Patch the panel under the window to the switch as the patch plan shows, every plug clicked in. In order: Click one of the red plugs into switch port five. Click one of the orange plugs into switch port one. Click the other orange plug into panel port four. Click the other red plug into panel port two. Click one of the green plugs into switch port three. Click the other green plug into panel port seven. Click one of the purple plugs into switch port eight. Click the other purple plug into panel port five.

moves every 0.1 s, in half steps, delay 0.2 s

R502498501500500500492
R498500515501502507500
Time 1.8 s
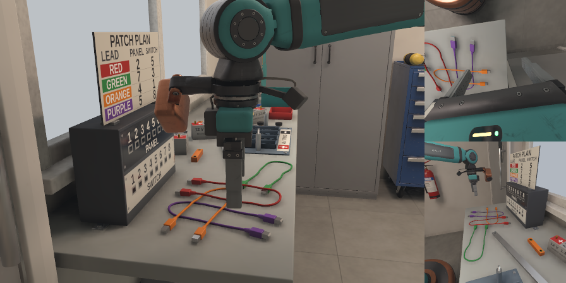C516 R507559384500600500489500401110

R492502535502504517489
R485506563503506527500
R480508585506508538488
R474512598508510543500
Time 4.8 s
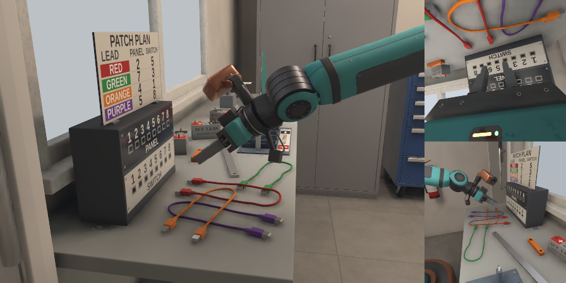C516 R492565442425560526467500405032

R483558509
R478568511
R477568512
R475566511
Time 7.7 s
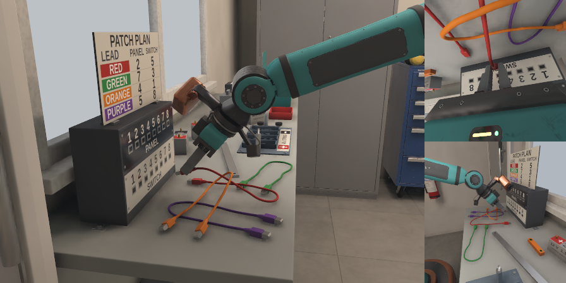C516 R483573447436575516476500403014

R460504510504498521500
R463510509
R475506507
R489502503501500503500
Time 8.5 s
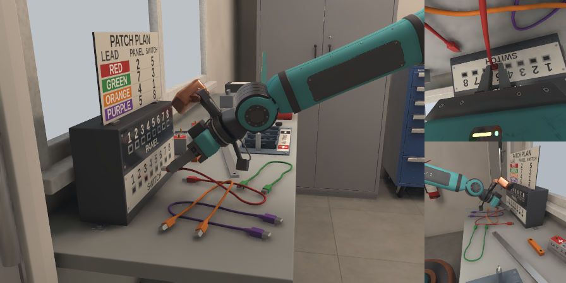C516 R475573450422561517478500402014

hold
hold
hold
hold
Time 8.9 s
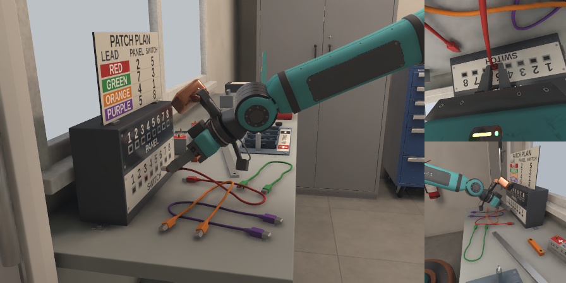C516 R475573450422561517478500402014

hold
hold
hold
hold
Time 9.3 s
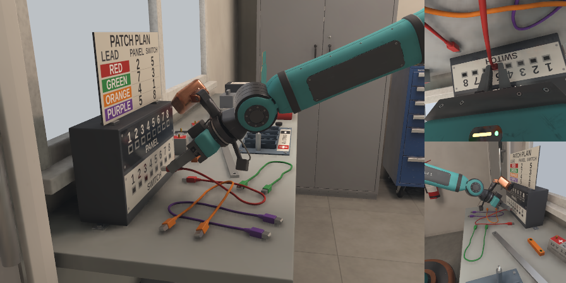C516 R475573450422561517478500402014

hold
hold
hold
hold
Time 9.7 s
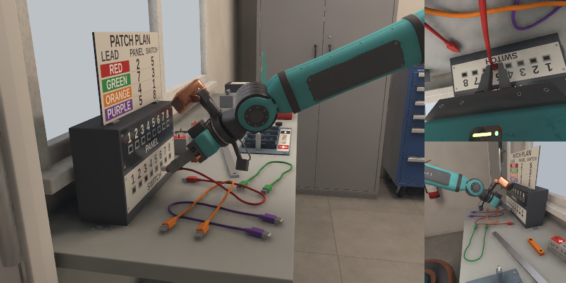C516 R475573450422561517478500402014

hold
hold
hold
hold
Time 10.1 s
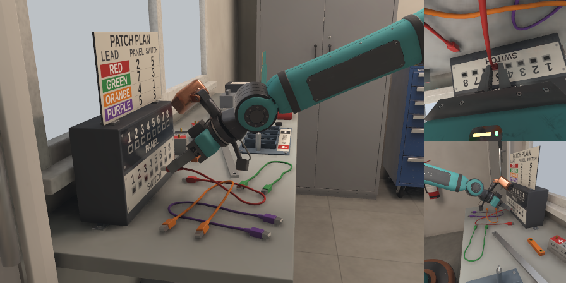C516 R475573450422561517478500402014

hold
R497500501502500505500
R490502501503500511500
R487502502
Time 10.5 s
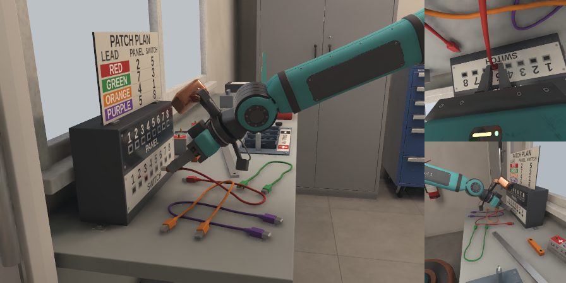C516 R475573450422561517478500402014

R487500502
R490498501
R490498501
R489498503
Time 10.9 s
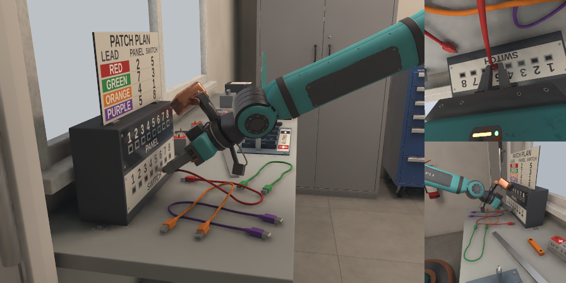C516 R472574450420557518478500402014

R487498502
R487498502
R486498501
R485498503
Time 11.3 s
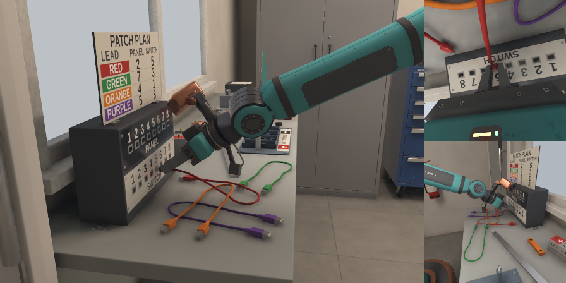C516 R471574451420557518478500402014

R485498503
R482498504501498503500
R482498504
R485498503
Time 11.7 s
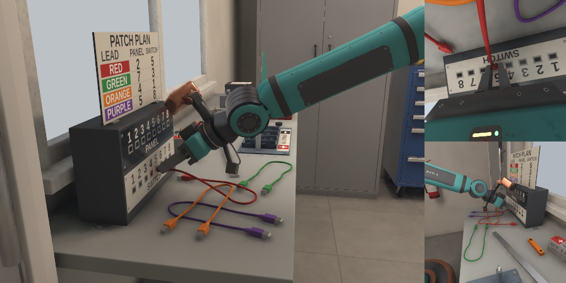C516 R469574451420557518478500403014

hold
hold
R487498502
R496498500
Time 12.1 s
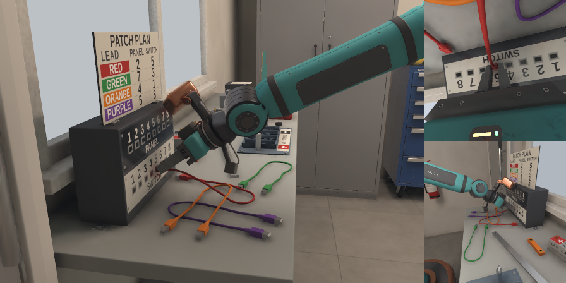C516 R469573451420558518478501402014

R505500498
R506500497
hold
R506498497
